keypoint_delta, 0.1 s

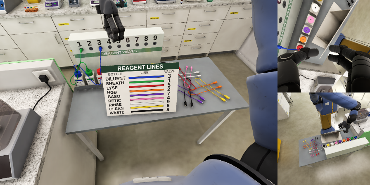R -118 338 619, 13 96 -23, 52 -27 -81, 26, tips 0 -25 159, 15 23 160, -15 23 160. Base. Camera 1509, 0 77 64, 100 0 0

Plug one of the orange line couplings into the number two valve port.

R552527505505498479491485466t500500499i500500500m500500500 B500500500
